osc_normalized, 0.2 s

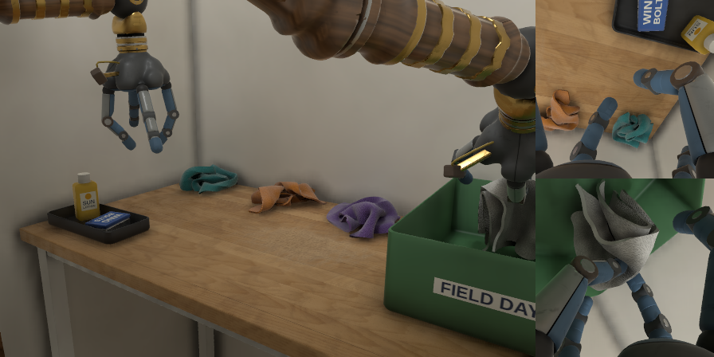R 645 -469 149, 74 -4 -68, 68 -4 74, 4, tips 0 -9 178, 85 0 180, 0 14 181, -84 0 180. L 488 229 185, 8 0 -100, -82 57 -7, 37, tips 0 28 179, 144 0 160, 0 -28 179, -144 0 159. Base. Camera -181 -481 339, 83 50 -25, 52 -86 0

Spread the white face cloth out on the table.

[0.045, -0.005, 0.000, -0.003, -0.097, 0.000, 1.00, 0.000, 0.000, 0.000, 0.000, 0.000, 0.000, 0.000, 0.000, 0.000, 0.000, 0.000, 0.000, 0.000, 0.000, 0.000, 0.000, 0.000, 0.000, 0.62, 0.000, 0.000, 0.000, 0.000, 0.000, 0.000, 0.000, 0.000, 0.000, 0.000, 0.000, 0.000, 0.000, 0.000, 0.000]
